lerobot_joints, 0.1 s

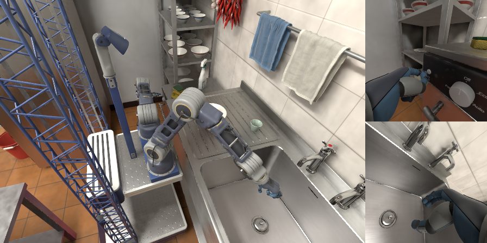R joints 46 21 -1 111 35 9 -40, 587 -511 931, 4 -3 -100, 77 -64 5, 42, tips 12 12 104, 20 67 105, 5 67 105, -8 34 55. L joints 83 86 -11 60 104 62 -77, 398 756 634, 75 -26 -60, -37 -93 -7, 0, tips 27 -65 80, 24 -89 104, 4 -34 54, -8 -31 49. Torso joints 440. Camera 111 -768 1725, 24 70 -68, 94 -33 -1
{"right_j1.pos": 46.4, "right_j2.pos": 21.3, "right_j3.pos": -1.1, "right_j4.pos": 111.3, "right_j5.pos": 34.7, "right_j6.pos": 9.3, "right_j7.pos": -40.1, "right_grip.pos": 52, "right_thumb_x.pos": 12.5, "right_thumb_y.pos": 12.0, "right_thumb_z.pos": 104.1, "right_index_x.pos": 19.8, "right_index_y.pos": 66.6, "right_index_z.pos": 105.2, "right_middle_x.pos": 5.5, "right_middle_y.pos": 67.0, "right_middle_z.pos": 105.1, "right_ring_x.pos": -8.3, "right_ring_y.pos": 34.1, "right_ring_z.pos": 55.4, "left_j1.pos": 83.1, "left_j2.pos": 85.8, "left_j3.pos": -11.4, "left_j4.pos": 60.3, "left_j5.pos": 103.7, "left_j6.pos": 61.5, "left_j7.pos": -77.5, "left_grip.pos": 0, "left_thumb_x.pos": 27.2, "left_thumb_y.pos": -65.5, "left_thumb_z.pos": 79.6, "left_index_x.pos": 23.7, "left_index_y.pos": -89.4, "left_index_z.pos": 104.1, "left_middle_x.pos": 4.4, "left_middle_y.pos": -34.0, "left_middle_z.pos": 54.1, "left_ring_x.pos": -8.4, "left_ring_y.pos": -31.5, "left_ring_z.pos": 49.1, "t1.pos": 440.3}

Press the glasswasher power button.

{"right_j1.pos": 46.3, "right_j2.pos": 21.3, "right_j3.pos": -1.2, "right_j4.pos": 111.2, "right_j5.pos": 34.8, "right_j6.pos": 9.4, "right_j7.pos": -40.2, "right_grip.pos": 52, "right_thumb_x.pos": 12.9, "right_thumb_y.pos": 11.4, "right_thumb_z.pos": 104.0, "right_index_x.pos": 19.7, "right_index_y.pos": 66.5, "right_index_z.pos": 105.1, "right_middle_x.pos": 5.4, "right_middle_y.pos": 66.9, "right_middle_z.pos": 105.1, "right_ring_x.pos": -8.3, "right_ring_y.pos": 34.1, "right_ring_z.pos": 55.0, "left_j1.pos": 82.7, "left_j2.pos": 85.8, "left_j3.pos": -11.2, "left_j4.pos": 60.2, "left_j5.pos": 103.9, "left_j6.pos": 61.0, "left_j7.pos": -77.4, "left_grip.pos": 0, "left_thumb_x.pos": 27.3, "left_thumb_y.pos": -65.8, "left_thumb_z.pos": 80.0, "left_index_x.pos": 24.1, "left_index_y.pos": -92.6, "left_index_z.pos": 101.8, "left_middle_x.pos": 4.3, "left_middle_y.pos": -34.1, "left_middle_z.pos": 54.1, "left_ring_x.pos": -8.4, "left_ring_y.pos": -31.5, "left_ring_z.pos": 49.0, "t1.pos": 440.2}
